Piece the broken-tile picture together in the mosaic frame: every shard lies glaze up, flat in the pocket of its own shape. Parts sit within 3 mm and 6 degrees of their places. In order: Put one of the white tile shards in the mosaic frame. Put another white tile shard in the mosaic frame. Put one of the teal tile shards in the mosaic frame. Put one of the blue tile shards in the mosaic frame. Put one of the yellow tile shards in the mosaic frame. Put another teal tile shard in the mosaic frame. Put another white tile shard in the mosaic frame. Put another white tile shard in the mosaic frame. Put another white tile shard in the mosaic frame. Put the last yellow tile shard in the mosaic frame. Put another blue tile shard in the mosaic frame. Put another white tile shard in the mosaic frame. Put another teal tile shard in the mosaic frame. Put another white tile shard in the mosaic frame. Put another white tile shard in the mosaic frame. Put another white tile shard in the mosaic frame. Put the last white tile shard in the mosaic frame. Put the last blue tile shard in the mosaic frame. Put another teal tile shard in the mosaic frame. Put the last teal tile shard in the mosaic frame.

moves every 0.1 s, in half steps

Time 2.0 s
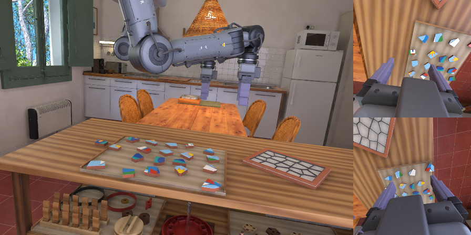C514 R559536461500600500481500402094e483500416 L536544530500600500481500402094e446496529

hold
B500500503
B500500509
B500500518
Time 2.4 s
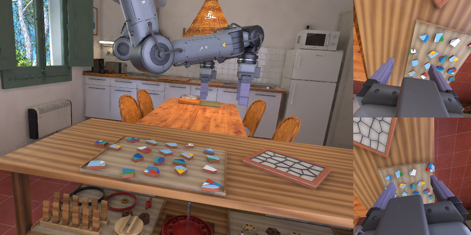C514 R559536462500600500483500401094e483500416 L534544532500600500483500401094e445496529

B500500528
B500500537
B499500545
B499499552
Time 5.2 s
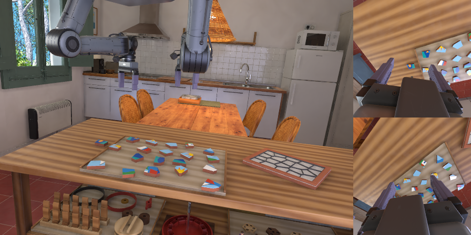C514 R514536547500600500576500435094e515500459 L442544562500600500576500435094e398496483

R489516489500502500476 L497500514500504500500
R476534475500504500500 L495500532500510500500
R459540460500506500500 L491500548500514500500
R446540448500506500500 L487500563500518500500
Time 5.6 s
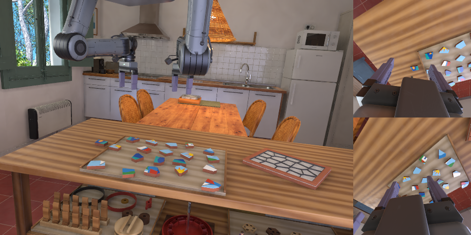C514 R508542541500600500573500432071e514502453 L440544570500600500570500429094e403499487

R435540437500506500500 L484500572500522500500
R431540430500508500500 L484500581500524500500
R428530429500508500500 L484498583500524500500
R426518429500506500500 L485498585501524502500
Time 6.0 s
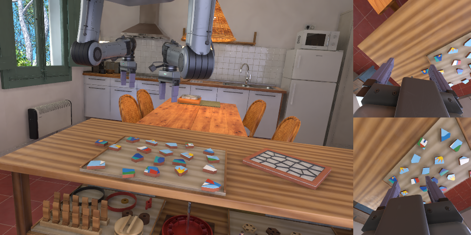C514 R492550525501600500570500428070e515504440 L437544587500600499556499417094e413503500

R426518429500506500500 L483500585503524501500
R429526431499508503500 L482500584502524499500
R435534435499506503500 L482500584500526500500
R445538444500506500500 L484498581501524502500
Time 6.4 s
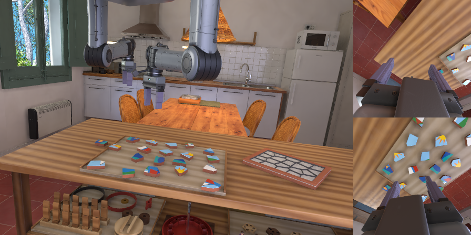C514 R477556510500600500566500425070e518505430 L433544606500600499539499408094e419505516

R459538460500506500500 L485498574503522501500
R476532475498504501500 L487500563502518499500
R487518488 L490500547500514500500
L493500533500510500500
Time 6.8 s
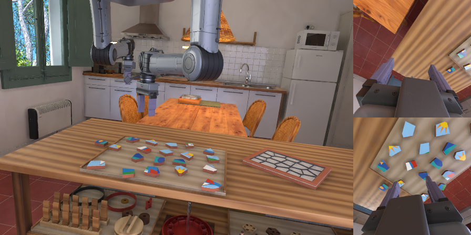C514 R472562505500600500564500423070e518504428 L430544619500600500526500404094e422503529

L497500514
hold
hold
L500500500
hold
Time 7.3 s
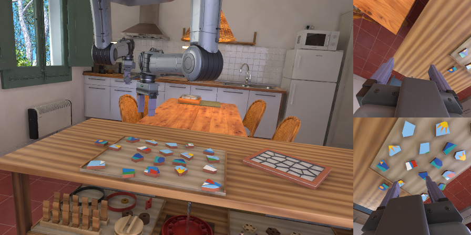C514 R472562505500600500564500423070e518504428 L430544620500600500526500403094e422503530

R500508500e502508499 L500508500e497508499
R500520500e502520499 L500520500e497520499
R500532500e502534499 L500534500e500534500
R500542500e499540498 L500544500e500540500
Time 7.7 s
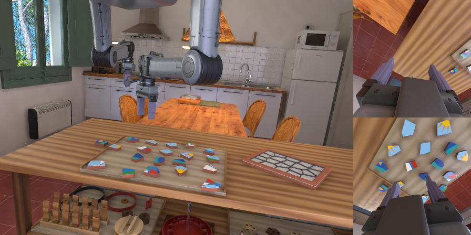C514 R472565505500600500564500423070e518508428 L430547620500600500526500403094e422507531

R500552500e499542498 L502552499e499542498
R500552500e499540498 L500550500e499542498
R500544500e499540498 L500542500e499542498
R500538500e502540499 L500538500e500540500
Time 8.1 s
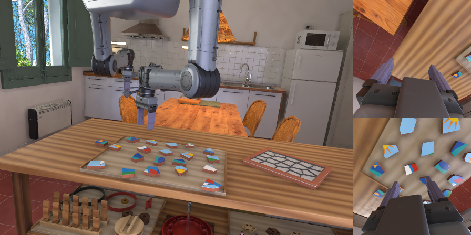C514 R472577505500600500564500423070e518518428 L430559620500600500526500403094e422516530

R500538500e502540499 L500538500e500540500
R500538500e502540499 L500538500e500540500
R500540500e502540499 L500540500e500540500
R501540502e502540499 L500540500e500540500
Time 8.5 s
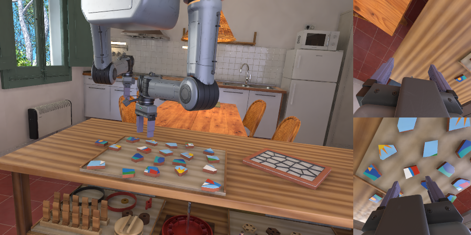C514 R472586505500600500564500423070e518527428 L430568620500600500526500403094e422525530

R500540500e502540499 L500540500e500540500
R500538500e502540499 L500538500e500540500
R500534500e504540500 L500532500e500540500
R500522500e504536500 L500522500e501536502
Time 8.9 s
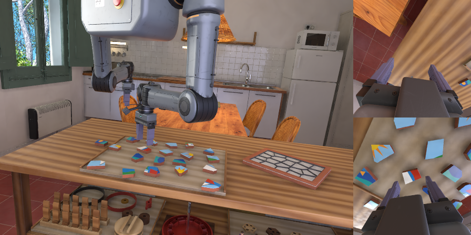C514 R472594505500600500564500423070e518536428 L430576619500600500526500403094e422534530

R500508500
hold
hold
hold
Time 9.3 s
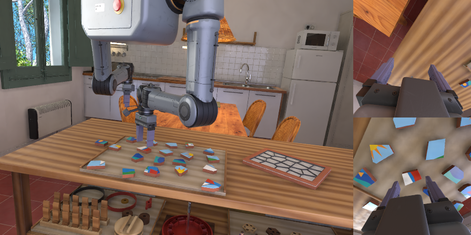C514 R472595505500600500564500423070e518538428 L430577620500600500526500403094e422536530

hold
R499514498
R501528497503502501500
R501532497
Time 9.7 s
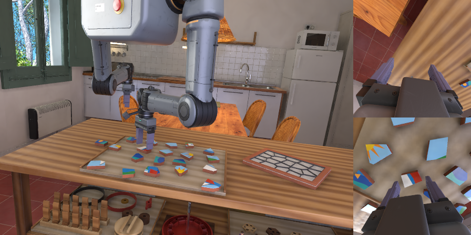C514 R472599505500600501563501423070e518538427 L430577620500600500526500403094e422536530

R502528499500500500500
R501518502
R498510501
hold
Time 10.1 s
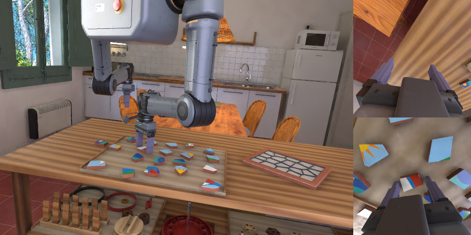C514 R472602505500600500564500423070e517538427 L430577620500600500526500403094e422536530

hold
R500500500500500500482
hold
hold
hold
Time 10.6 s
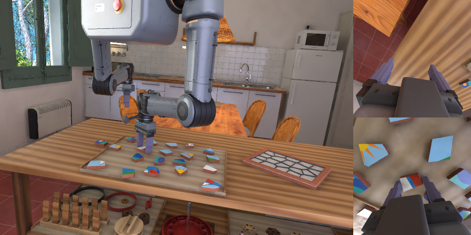C514 R472602505500600500564500423056e517538427 L430577620500600500526500403094e422536530

hold
hold
R500498500
R500488500
R502476499
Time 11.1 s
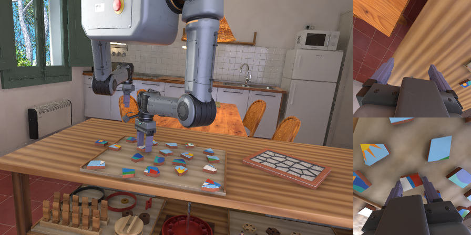C514 R472601505500600500564500423055e517538427 L430577620500600500526500403094e422536530

R513468500500494500500
R527466498500488500500
R550472496500482500500
R571480495500476500500
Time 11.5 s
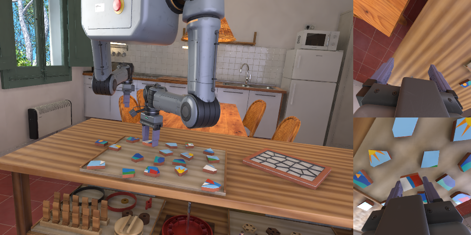C514 R478594505499600501570501429055e519538424 L430577620500600500526500403094e422536530

R590486494499474498500
R602492493499474498500
R609498495500474500500
R609500493500474500500
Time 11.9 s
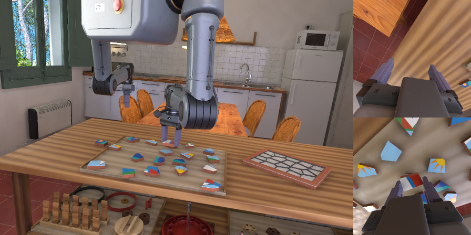C514 R503592503499600500584501446055e517536414 L430577620500600500526500403094e422536530

R609500493501474497500
R609500495501476497500
R609500495500476500500
R609500493500474500500
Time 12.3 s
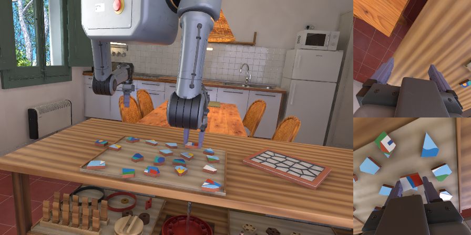C514 R528592502499600500593501464055e509536413 L430577620500600500526500403094e422536530

R609500493499474498500
R611500494499474498500
R611500494502474499500
R607500496500474500500
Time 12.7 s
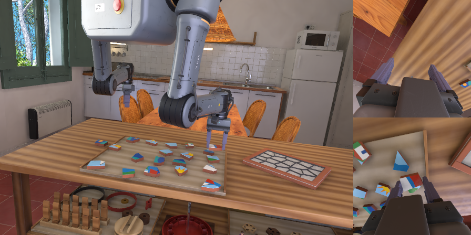C514 R552593500499600501599501483055e504537422 L430577620500600500526500403094e422536530

R607498496499474498500 L500500500
R611498494499474498500
R610500492499474498500
R609500493502474499500
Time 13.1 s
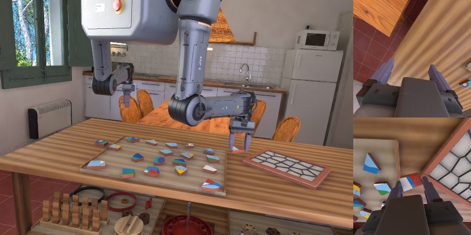C514 R576593499500600500600500503055e511538434 L430577620500600500526500403094e422536530

R609498495502474499500
R609498495499474498500
R610500492499474498500
R610500491500474500500
